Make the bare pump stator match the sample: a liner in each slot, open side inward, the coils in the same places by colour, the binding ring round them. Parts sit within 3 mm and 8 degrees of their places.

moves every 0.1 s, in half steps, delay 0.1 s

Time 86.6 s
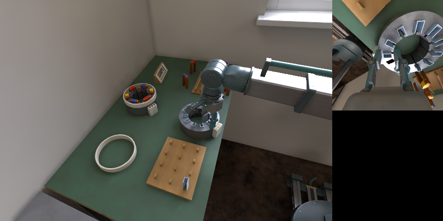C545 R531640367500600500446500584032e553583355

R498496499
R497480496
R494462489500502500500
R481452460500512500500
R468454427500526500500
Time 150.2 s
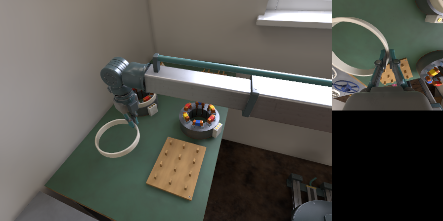C545 R459627363500600500570500572006e483572355

R637468553
R640482554
R642492555500498500500
R642498555
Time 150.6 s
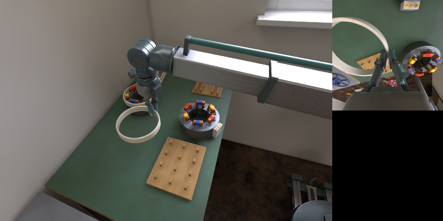C545 R480620372499600500569500572006e503566362

R642500555
R642500555501498498500
R642500555
R642500555
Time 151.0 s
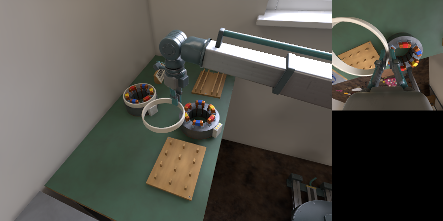C545 R503620381499600500568500573006e525566369

R642500555500498500500
R631500550
R610504543
R577506529
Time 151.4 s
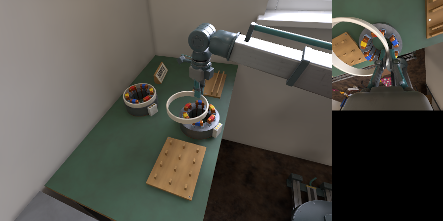C545 R526620390499600501567500574006e547566376

R543506518
hold
R505500503
hold
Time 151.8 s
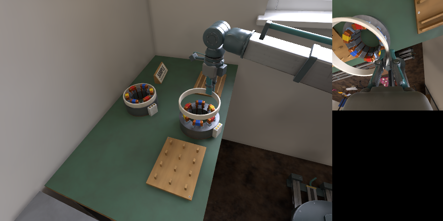C545 R535621393500600501567500574006e556567379

hold
R506530505493500506500
R511558510486500511500
R511568510486500511500
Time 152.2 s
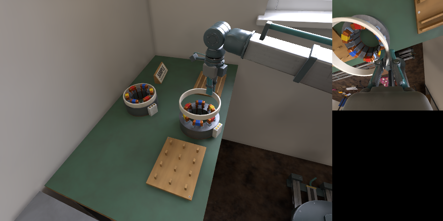C545 R536622394499600499567501574006e556568379

R506558505
R502540501
R500534500
R500528500
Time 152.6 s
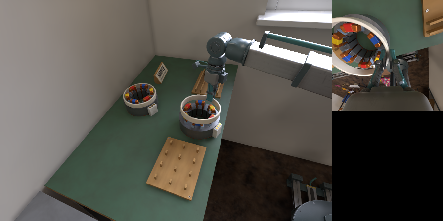C545 R537632395495600494567508574006e560576383

R498526499
R497518496503500499500
R494514493504500495500
R494508493508500493500
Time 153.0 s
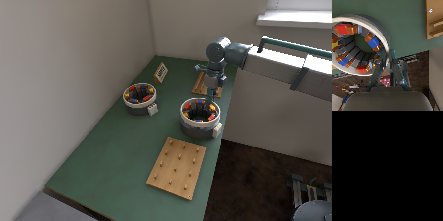C545 R537636395495600495567507574006e560580383

R494504493511500492500
R497502496
hold
R498500499501500498500
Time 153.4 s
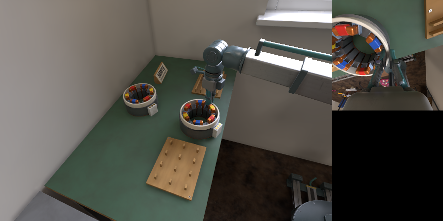C545 R536637394499600500567501574006e557581380

hold
hold
hold
R500500500500500500510
R500500500500500500506
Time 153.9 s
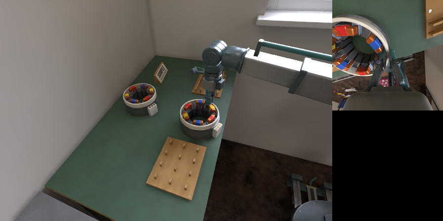C545 R536637394500600500567500574006e556581379

hold
hold
R501500498
R502494501
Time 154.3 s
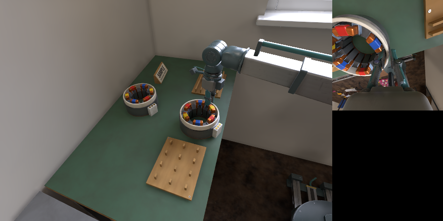C545 R536637394500600500567500574012e556581379

R504482502
R504468502
R502456501
R500450500
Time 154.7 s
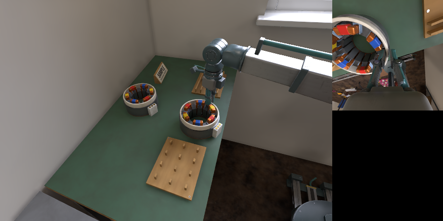C545 R536634394500600500567500574012e557579379

R500456500
R500472500
R500488500
hold
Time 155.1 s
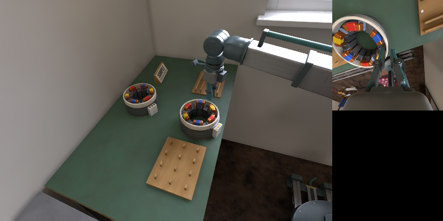C545 R536627394500600500567500574012e557573379

hold
hold
R503480499500500500540
R506460496500500500540
R523436484500500500540
